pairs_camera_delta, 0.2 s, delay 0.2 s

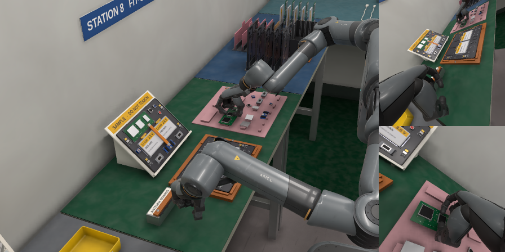R 153 -42 1668, 4 84 53, -82 -28 50, 8, tips 17 28 108, 25 62 108, 6 44 70, -13 41 62. L 8 218 1143, 5 84 54, 42 47 -78, 9, tips 17 -28 107, 26 -64 109, 6 -44 74, -13 -40 66. Base. Camera 869, -5 -85 -53

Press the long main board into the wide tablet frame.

R: position x=+0 y=-7 z=-4 grip=-8 thumb thumb_x=+1 thumb_y=+11 thumb_z=-4 index index_x=-1 index_y=-10 index_z=-5 middle middle_x=+0 middle_y=+0 middle_z=-5 ring ring_x=+0 ring_y=+0 ring_z=-3 | L: position x=+0 y=+0 z=+0 grip=+1 thumb thumb_x=+0 thumb_y=+0 thumb_z=+0 index index_x=+0 index_y=+0 index_z=+0 middle middle_x=+0 middle_y=+0 middle_z=+0 ring ring_x=+0 ring_y=+0 ring_z=+0 | base forward=+0 left=+0 turn_left=+0.0
